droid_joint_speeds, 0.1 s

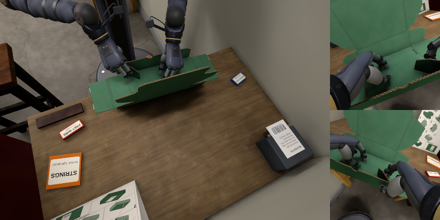R joints -2 25 -40 117 0 -60 61, 402 -55 49, 2 37 -93, 100 -6 0, 28, tips 16 29 122, 23 73 125, 6 70 123, -9 40 63, -21 39 57. L joints 0 16 -27 102 12 -49 34, 467 67 20, 4 -37 -93, -100 5 -6, 20, tips 15 -29 125, 23 -64 126, 6 -65 125, -10 -40 66, -21 -39 60. Torso joints 803. Base. Camera 844 -111 631, -35 19 -92, 39 92 5

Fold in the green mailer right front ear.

[-0.04, 0.13, 0.07, 0.07, 0.10, 0.05, -0.01, 0.49, -0.002, -0.034, 0.004, 0.000, 0.000, 0.000, 0.000, 0.014, 0.003, -0.005, 0.000, 0.009, -0.001, 0.000, 0.010, 0.00, 0.00, 0.00, 0.01, 0.00, 0.00, 0.00, 0.73, 0.000, 0.000, 0.000, 0.000, 0.000, 0.000, 0.000, 0.000, 0.000, 0.000, 0.000, 0.000, 0.000, 0.000, 0.000, 0.000, 0.000, 0.000, 0.00]
